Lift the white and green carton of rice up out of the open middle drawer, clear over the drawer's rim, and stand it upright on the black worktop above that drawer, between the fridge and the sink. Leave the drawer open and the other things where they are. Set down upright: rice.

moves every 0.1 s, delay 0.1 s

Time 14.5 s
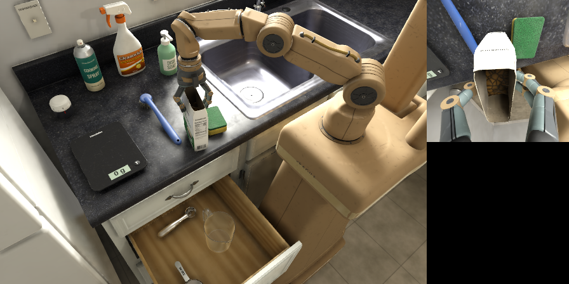C550 R491651408506599485594500535052t500466622i510532623m490532623e538589401

hold
R500496498t500495500i500505500m500506500
R501487496t500493500i500508500m500508500
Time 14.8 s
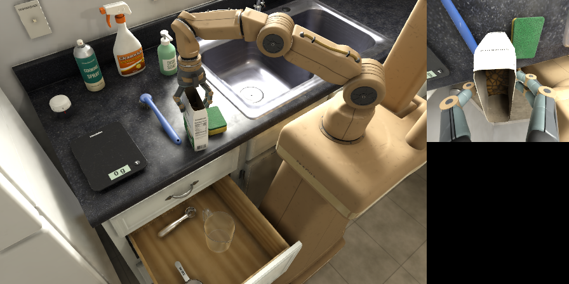C550 R491651408506599485594500535055t500465622i510534623m490534623e538589401

R502478492t500495500i500505500m500505500
R504470486t500493500i500508500m500508500
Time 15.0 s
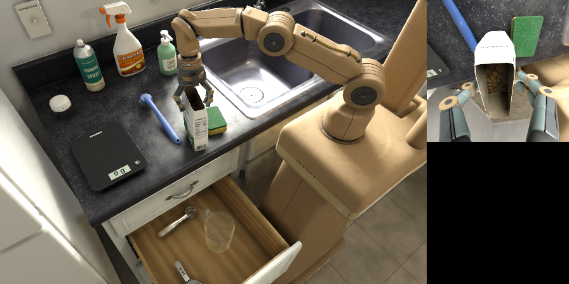C550 R491648408506599485594500535062t500461622i510537623m490538623e539588400

R507467479t500493500i500507500m500507500
R510469473
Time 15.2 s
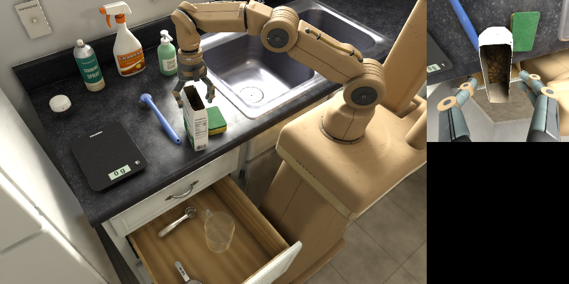C550 R492642405505599485594500535068t500458622i510540623m490540623e540584399

R512471469
R512473467
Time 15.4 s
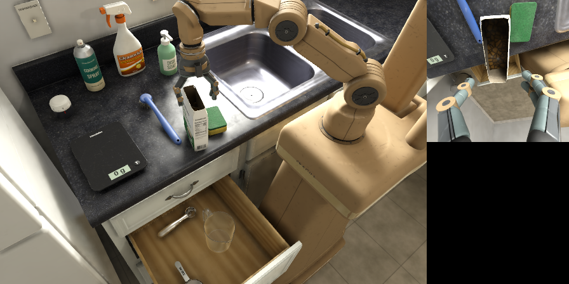C550 R494635399505599486594500535077t500454622i510545623m490545623e543578395

R510476470
R508481476
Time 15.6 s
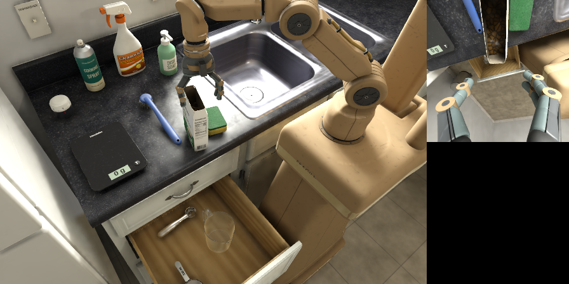C550 R497629392505599486594500535079t500453622i510546623m490546623e547572392

R505488485
R502495494
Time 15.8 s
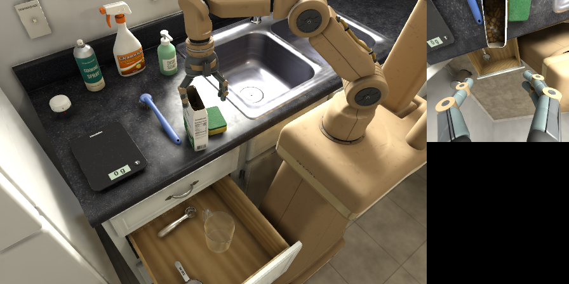C550 R499624386505599486594500535079t500453622i510546623m490546623e549569389

hold
hold
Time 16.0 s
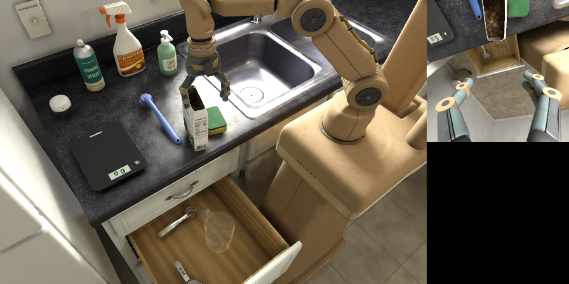C550 R500623385505599486594500535079t500453622i510546623m490546623e550569388

hold
hold
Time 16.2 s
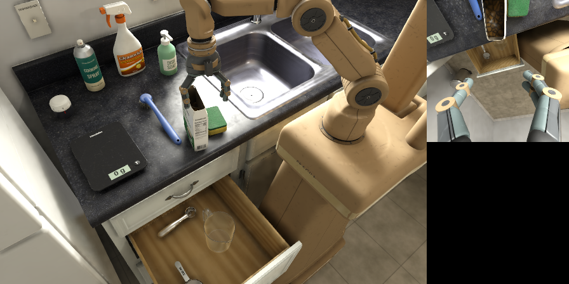C550 R500623385505599485594500535079t500453622i510546623m490546623e549569388

hold
hold
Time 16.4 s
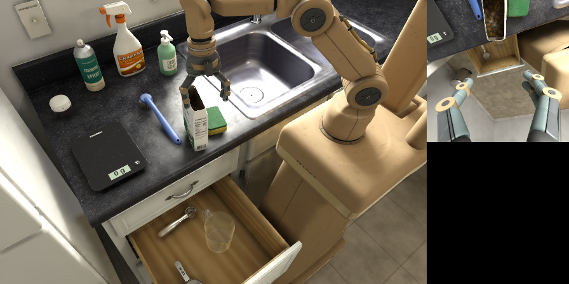C550 R500623385506599485594500535079t500453622i510546623m490546623e549569389

hold
hold
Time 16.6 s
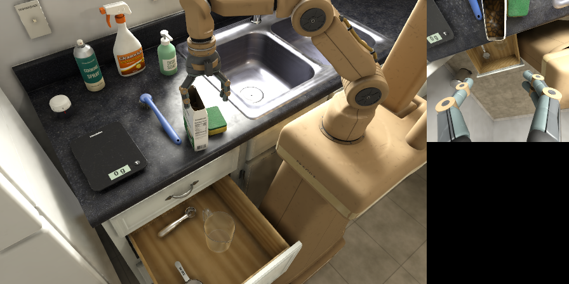C550 R500623385506599485594500535079t500453622i510546623m490546623e549569389

hold
hold
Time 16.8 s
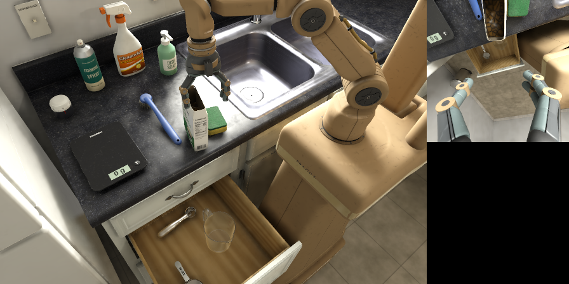C550 R500623385506599485594500535079t500453622i510546623m490546623e549569389

hold
hold
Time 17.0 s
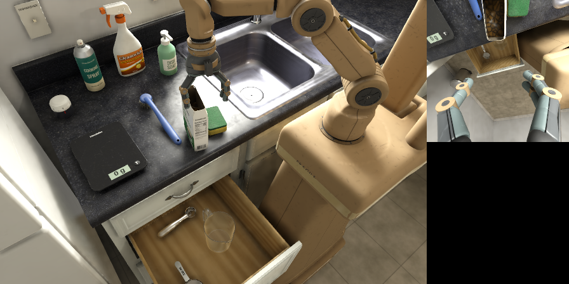C550 R500623385506599485594500535079t500453622i510546623m490546623e549569389

done
